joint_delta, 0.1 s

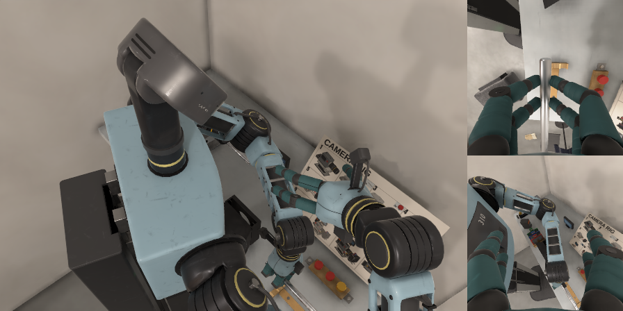R joints 46 59 0 138 128 -81 95, 282 -108 586, 4 84 -54, 96 -18 -22, 112, tips 19 -66 131, 19 66 131, -19 66 131, -19 -66 131. L joints 55 -1 -94 96 -122 89 118, 263 -109 159, -7 -2 -100, 94 34 -7, 8, tips 18 12 130, 19 -12 131, -19 -12 130, -19 12 130. Torso joints 920. Base. Camera 19 -397 1113, 23 58 -78, 93 -36 0

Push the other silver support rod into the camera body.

R501500499500500500501500 L515515509526517513475492t500474484i500540470m500538472r500462472 B500500500
